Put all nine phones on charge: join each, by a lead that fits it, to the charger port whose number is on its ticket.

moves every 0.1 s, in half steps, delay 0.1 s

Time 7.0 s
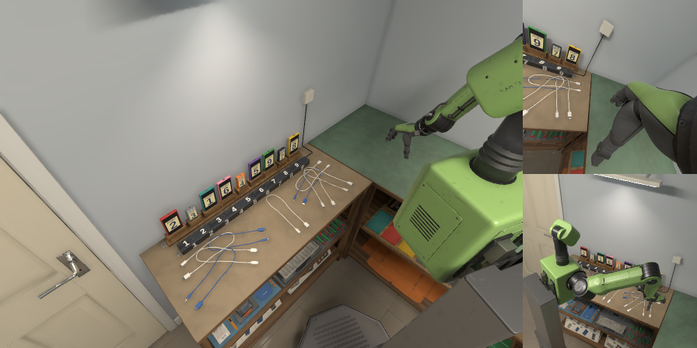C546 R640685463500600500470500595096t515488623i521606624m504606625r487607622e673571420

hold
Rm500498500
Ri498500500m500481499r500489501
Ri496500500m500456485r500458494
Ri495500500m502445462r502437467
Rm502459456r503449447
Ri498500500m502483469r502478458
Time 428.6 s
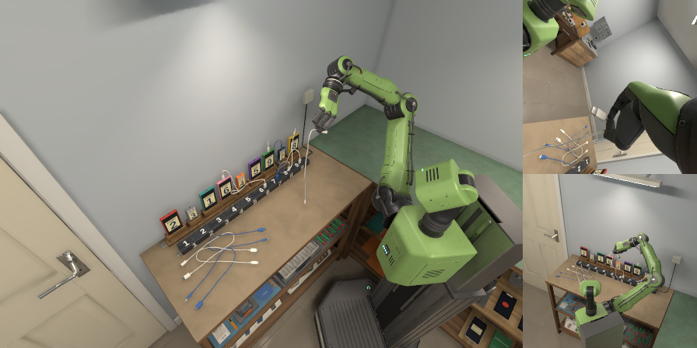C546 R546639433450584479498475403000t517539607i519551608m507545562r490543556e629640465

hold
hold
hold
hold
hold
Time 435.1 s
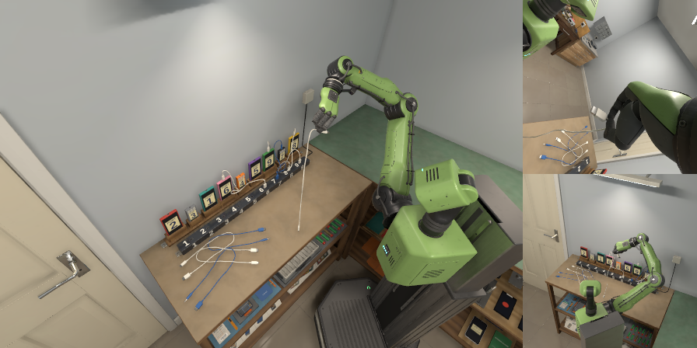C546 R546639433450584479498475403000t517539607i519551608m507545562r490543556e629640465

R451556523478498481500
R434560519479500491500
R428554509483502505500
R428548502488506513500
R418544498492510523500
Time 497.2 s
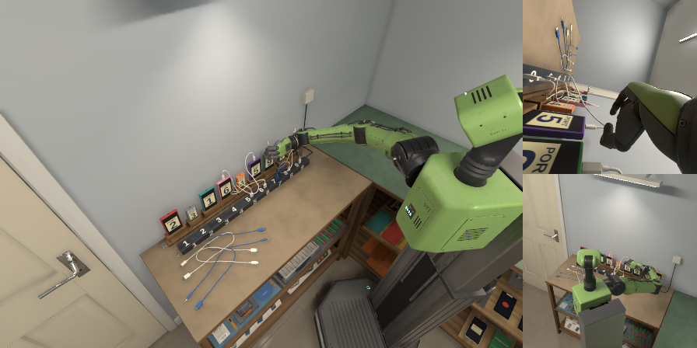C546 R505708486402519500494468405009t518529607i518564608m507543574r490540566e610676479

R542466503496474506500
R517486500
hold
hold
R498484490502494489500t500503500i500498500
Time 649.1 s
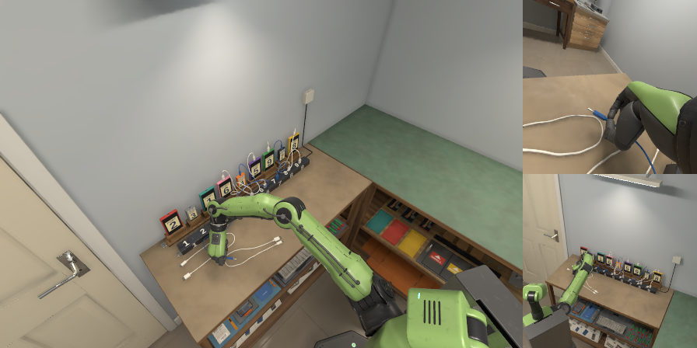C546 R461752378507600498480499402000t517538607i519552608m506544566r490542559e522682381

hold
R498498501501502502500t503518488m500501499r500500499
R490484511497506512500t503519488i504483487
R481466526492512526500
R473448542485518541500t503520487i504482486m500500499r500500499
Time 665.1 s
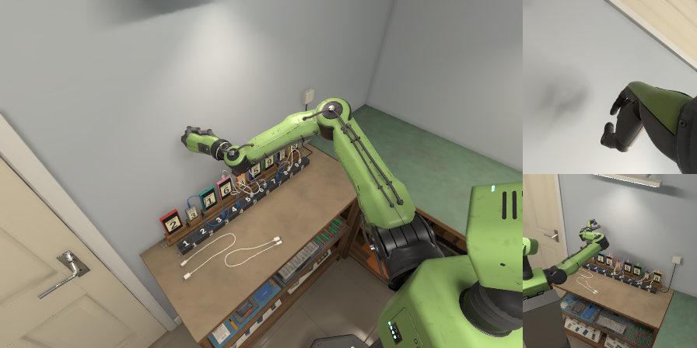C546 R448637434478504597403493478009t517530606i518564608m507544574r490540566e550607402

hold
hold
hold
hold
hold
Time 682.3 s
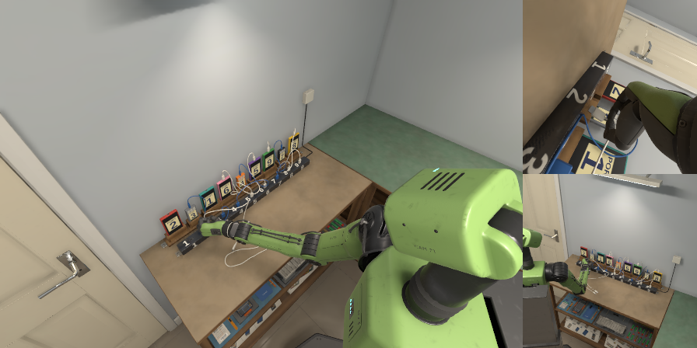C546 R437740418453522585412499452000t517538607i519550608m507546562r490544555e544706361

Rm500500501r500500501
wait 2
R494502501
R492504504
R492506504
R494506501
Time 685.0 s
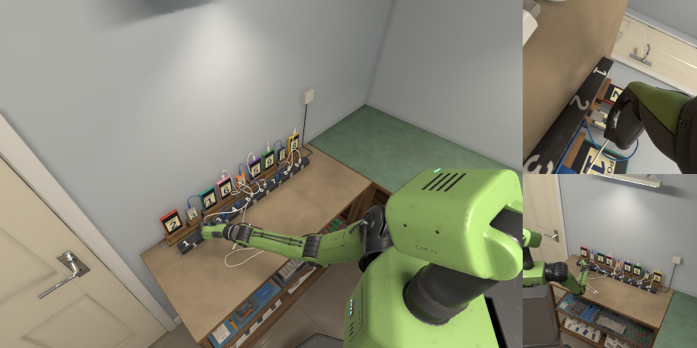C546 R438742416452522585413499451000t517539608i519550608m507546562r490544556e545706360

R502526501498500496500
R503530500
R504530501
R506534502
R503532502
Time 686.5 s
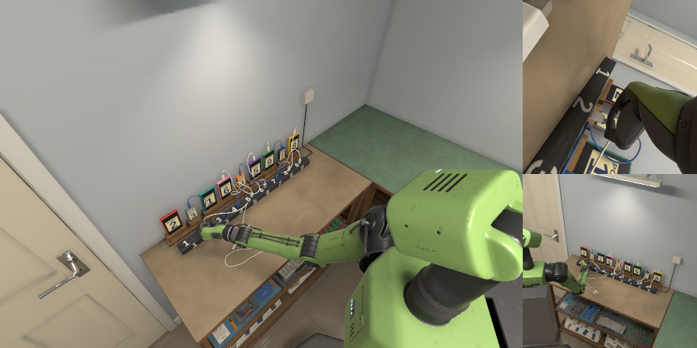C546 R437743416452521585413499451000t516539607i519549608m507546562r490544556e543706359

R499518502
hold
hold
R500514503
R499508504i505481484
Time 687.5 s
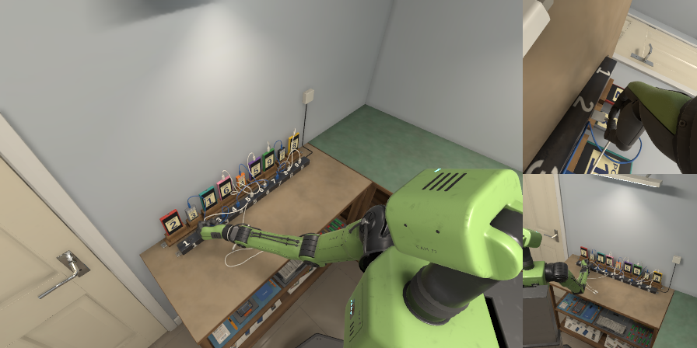C546 R437744416452522585413499451000t516536606i519557606m507544569r490541562e542705360

Ri499505501m499500502r500499504
R500498500t500499500i500500501m499500504
R501498498t500501500i500499500m500500504
R505498494t500502500
R512498487502498501500
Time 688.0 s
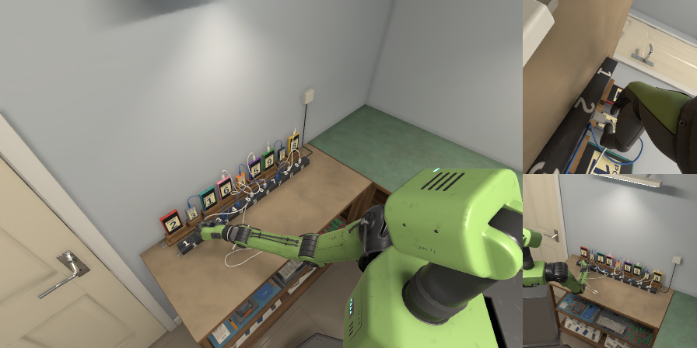C546 R436744416452522585413499451010t518529606i518565608m506543574r490540566e542705360

R523496475500496503500
R536492464502494504500
R548482456500492503500
R554470453500492503500
R556458454500492503500
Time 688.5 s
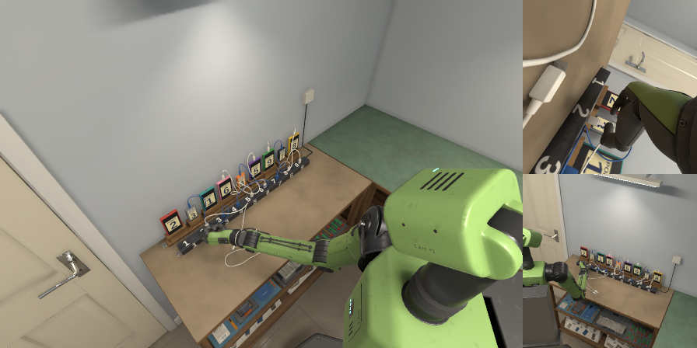C546 R445742408448520583415497447009t518530606i518564608m506544574r490540566e553710357

R551456461500494500500
R531468475
hold
R498500499
hold
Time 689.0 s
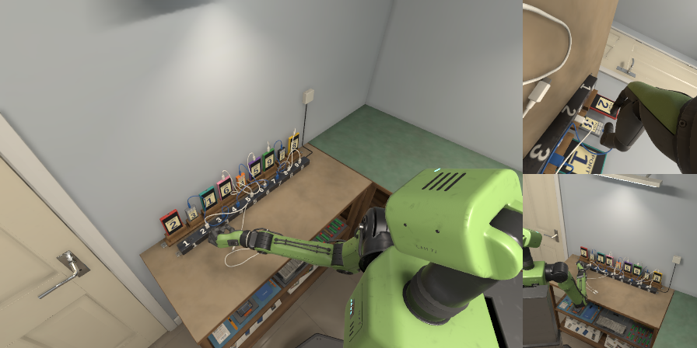C546 R453734401445520581417497444009t518530606i518564608m506544574r490540566e568712356

hold
hold
R502500501
R500500503
R500500503500500500500
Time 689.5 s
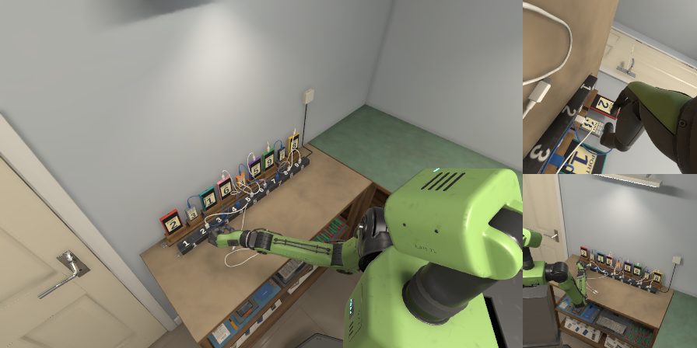C546 R453735402445520581417497444009t518530606i518564608m506544574r490540566e568712356

hold
hold
B501500500
B509500500
B521500500
B529500500
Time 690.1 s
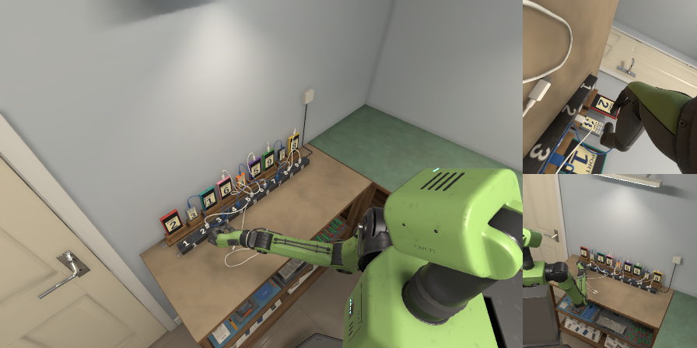C546 R452734402445520581417497444009t518530606i518564608m506544574r490540566e565712357

B525500500
B513500502
R507496498 B503500510
B499500525
R504496495 B499500542
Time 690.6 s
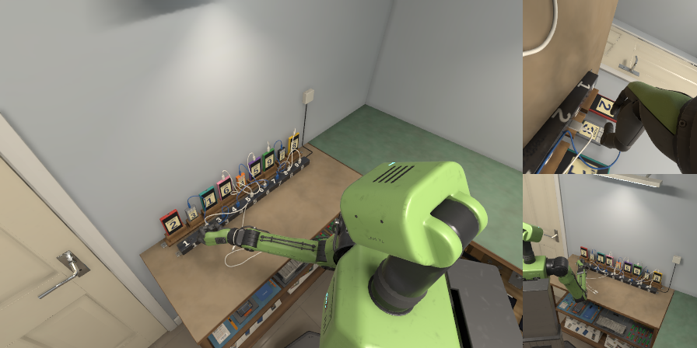C546 R441735402443520580418497443009t518530606i518564608m506544574r490540566e557712358

B499500556
R490504499 B500500567
R497500497 B500500573
B500500575
B500500573
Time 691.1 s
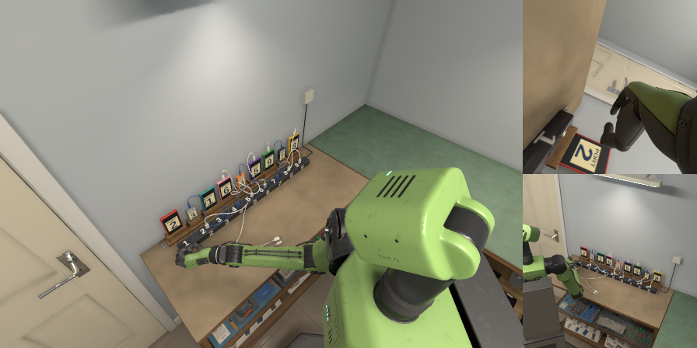C546 R419735372427520566433497426009t518530606i518564608m506544574r490540566e540712354

B500500568
B500500559
R501500502 B500500547
B500500532
R504500503 B500500515
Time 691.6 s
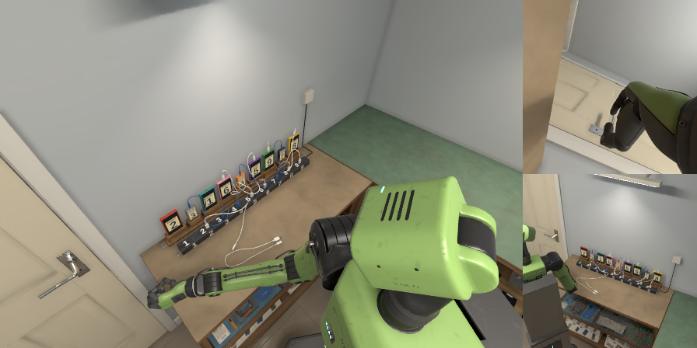C546 R404735341416520550449497414009t518530606i518564608m506544574r490540566e529712348

R503500505
hold
hold
R501500497
hold
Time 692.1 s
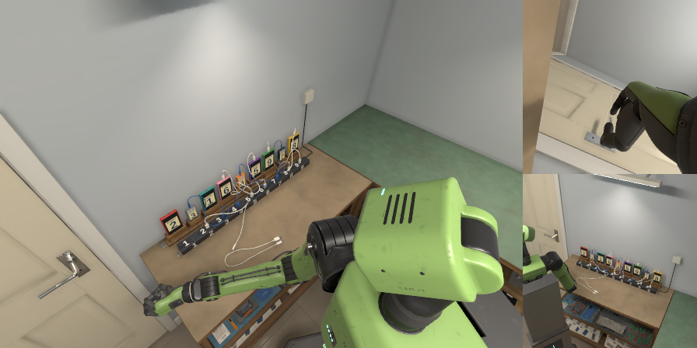C546 R403735337414520548451497413009t518530606i518564608m506544574r490540566e527712348

hold
hold
R505496506488500504500t500499500i500499500
R513490516476498506500t500503498i501496498m500500499r500500499
R523484527463496508500t500502500i500498500m499500500r500500499
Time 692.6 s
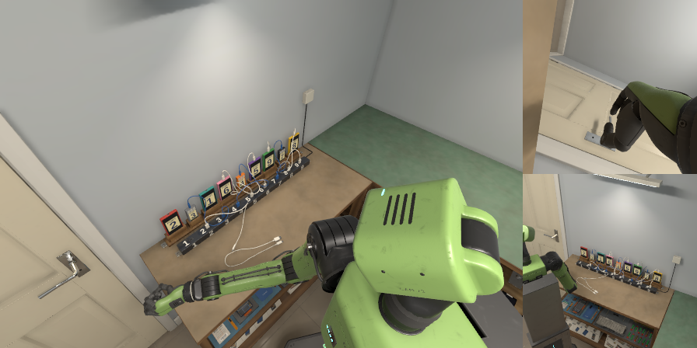C546 R405734338414522546451489413008t518530606i518563607m506544574r490540566e528711350

R528480533455492509500t500504499i500496499m500500499
R533482539453488509500t500500501i500500501m500500501r500500501
R535484543454484503500t500503499i500496499m500500499r500500499
R540488547456482498500t500499501i500501501m500500501r500500501
R543488550461480493500
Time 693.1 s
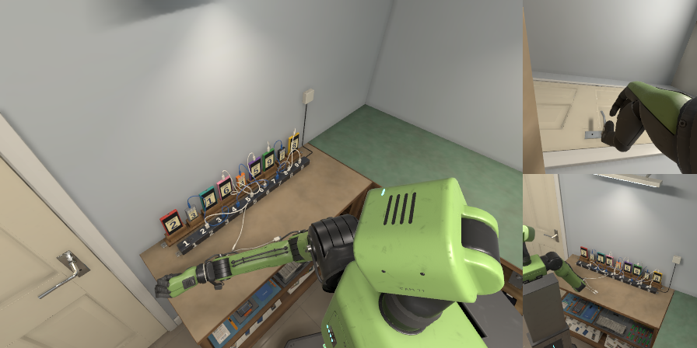C546 R413730348409533525461454420003t518534606i518560607m506543573r490540565e535704367

R548492554464478487500r500500501
R550494558468476481500
R553498560469478475500
R554500562470478468500
R556504566472480463500
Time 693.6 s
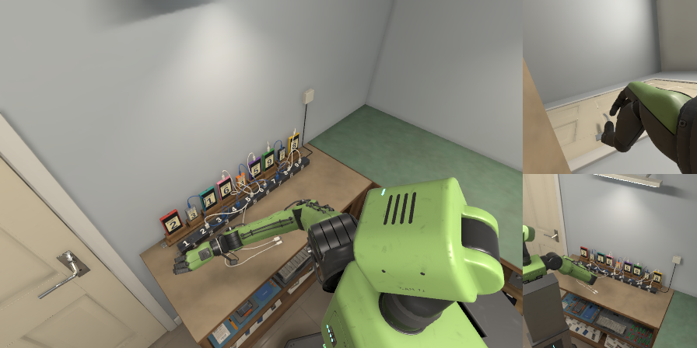C546 R427729361415553494466438429005t518532606i518562608m506543574r490540566e539687389

R557504567474484457500
R558508569474488450500
R560510568475494447500
R561514570475502443500
R561514570476508440500
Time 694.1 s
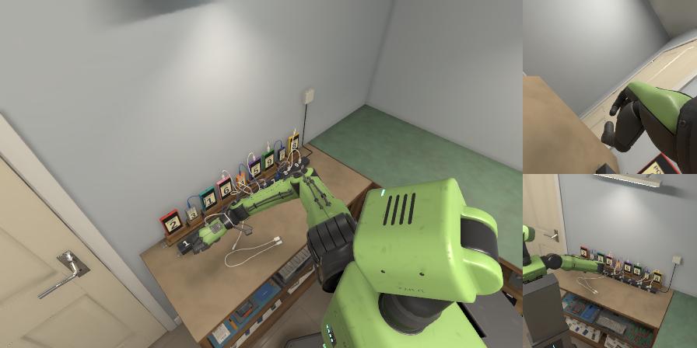C546 R441732377442577474449441438005t518532606i518562608m506543574r490540566e538669400

R560516568478514439500
R559518566479520441500
R557522563479526441500
R556522561482532442500
R552524554483536446500
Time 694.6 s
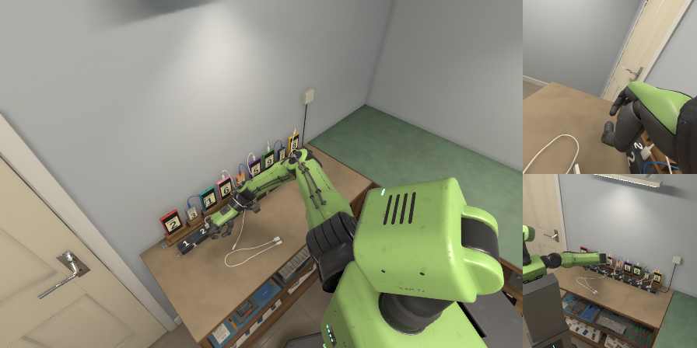C546 R458738393482591463415467460005t518532606i518562608m506543574r490540566e535654406

R548526550483542450500
R544532542486548455500
R540536538488552459500
R535546529496554466500
R529552521503554471500
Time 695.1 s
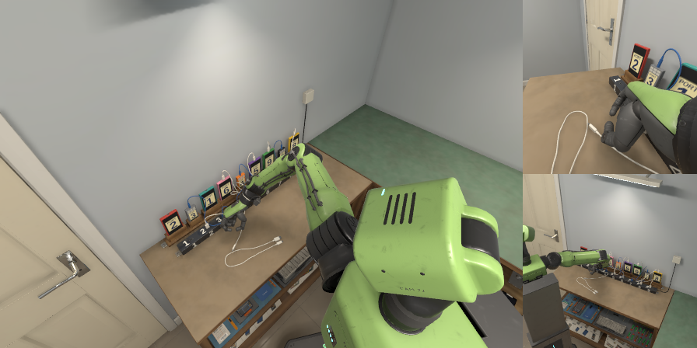C546 R471746405502588453400503501005t518532606i518562608m506543574r490540566e535649407

R521544510508542480500
R512530505508528489500
R505516502507514496500
hold
hold
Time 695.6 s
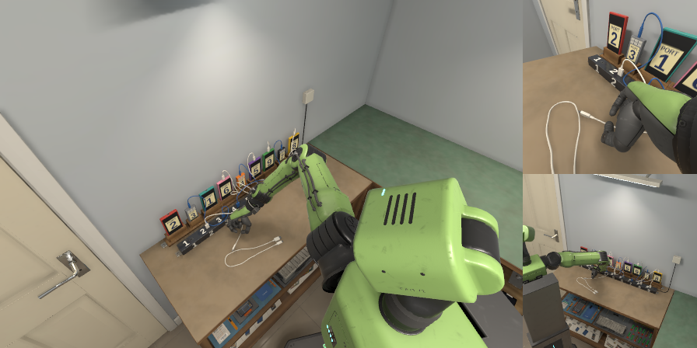C546 R475754407500590457405514529005t518532606i518562608m506543574r490540566e538650407

R499500498500500500500
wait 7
R489506474506500504500
R480512447512502505500
R476512431514502506500
R481508436515502508500
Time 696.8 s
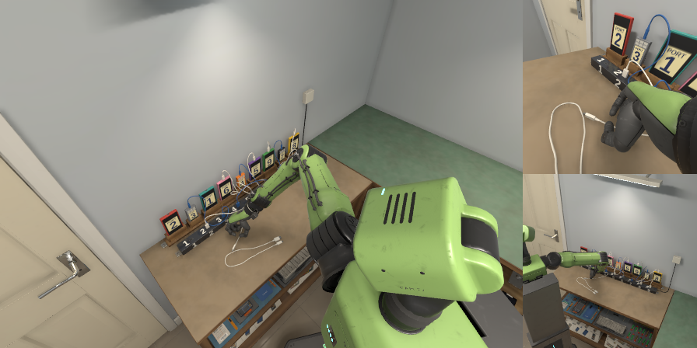C546 R472756402498592461405511530005t518532606i518562608m506543574r490540566e539651407

R489514461510504511500
R497522486504508512500
R502522499500506509500
R504514498
R507506496
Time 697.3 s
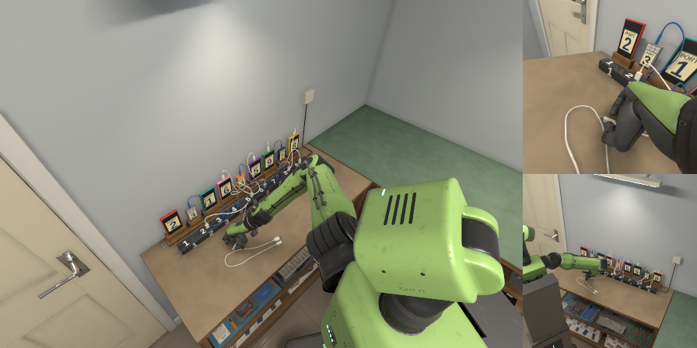C546 R470760394489594468406501534005t518532606i518562608m506543574r490540566e547661404

R511502495498498496500
R514500493500498496500
R515500494500496496500
R515500494500496496500
R515498494499496494500
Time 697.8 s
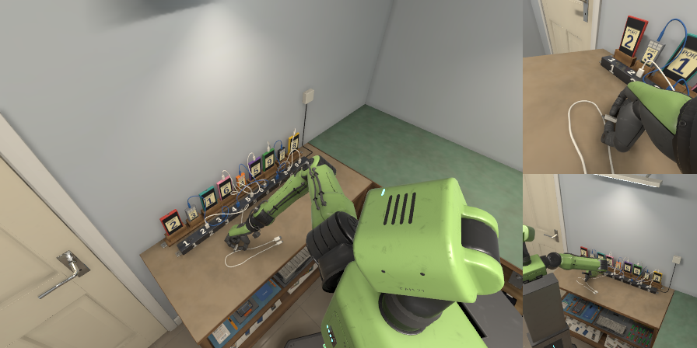C546 R473761393492594467405503532005t518532606i518562608m506543574r490540566e547659405

R507490496501496493500
R500484504496496493500
R496482522480492501500
R502480544463490512500
R508478559465492516500
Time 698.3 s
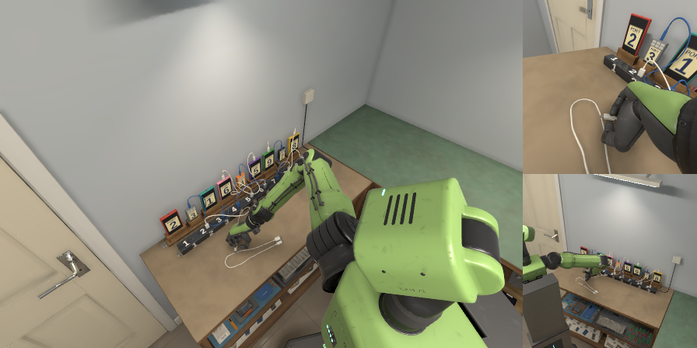C546 R474758395496591459404508527005t518532606i518562608m506543574r490540566e543655406

R509478561478498514500
R504486538490500507500
hold
hold
hold
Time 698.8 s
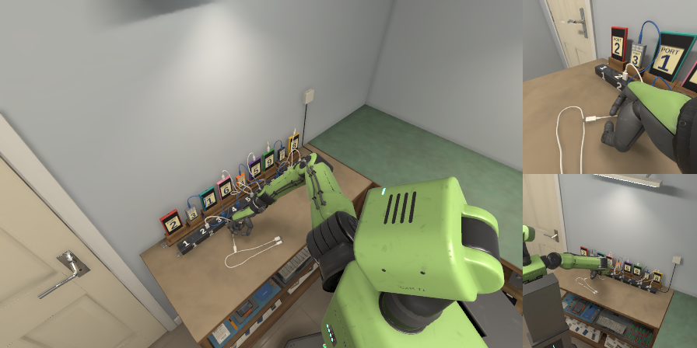C546 R475754404490584446403504524006t518532606i518562608m506543574r490540566e544658405

hold
R495490503504490500500
R488478504510480502500
R479466504517468503500
R475460504519460502500
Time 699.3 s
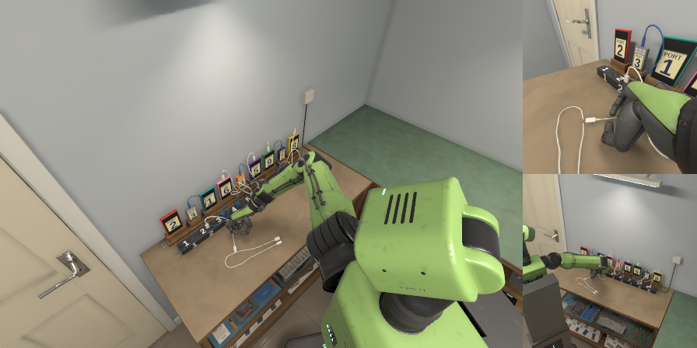C546 R474752405493586449402503518006t518532606i518562608m506543574r490540566e542656406

R472456503521454501500
R474458502521456501500
R480468501516464501500
R487476500512474501500
R493488499
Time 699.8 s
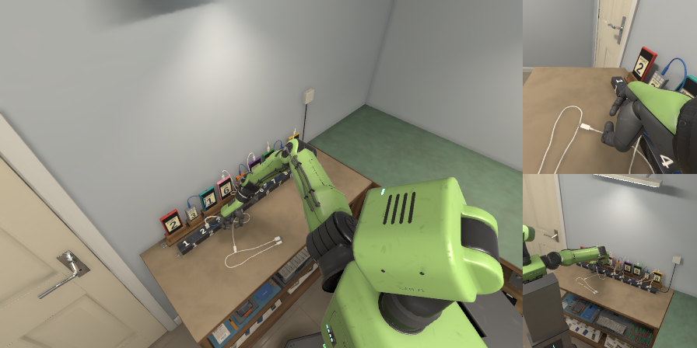C546 R468742406508593466402502480006t518532606i518562608m506543574r490540566e528642408

R497496499502496499500
hold
R500500500
hold
R500510500e500512500
R500526500e500528500
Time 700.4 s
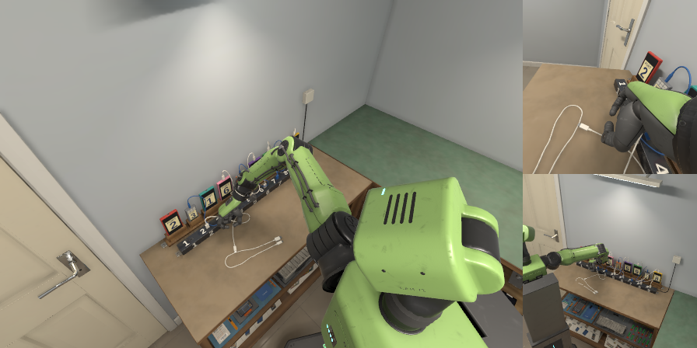C546 R467741406510594468403502477006t518532606i518562608m506543574r490540566e527642408

R500544500e502542499
R498550501e503548501
R498550501e502548499
R498540501e498542501
R499524498e498526501
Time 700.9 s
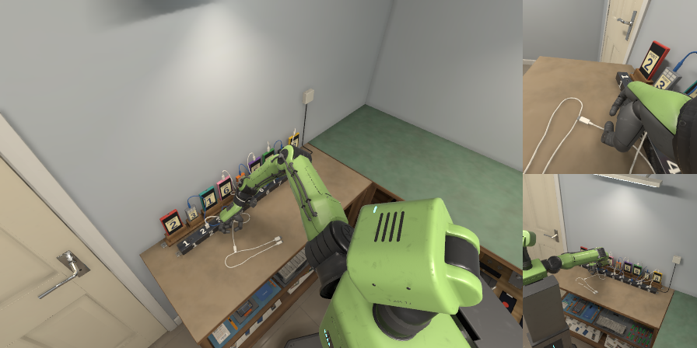C546 R467751406510594468403502477006t518532606i518562608m506543574r490540566e527652408

hold
hold
R503502496
R504516478501502502500
R507532461503506505500
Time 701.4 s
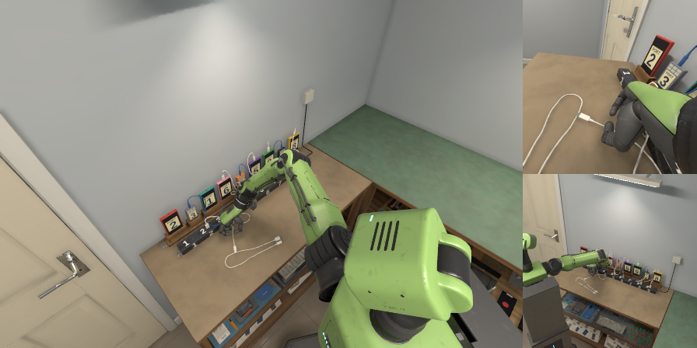C546 R467754406510594467403502477006t518532606i518562608m506543574r490540566e527655408

R508534458505506506500
R507528470509504504500
R503520483511502503500
R503518492510502502500
R501512497510502502500
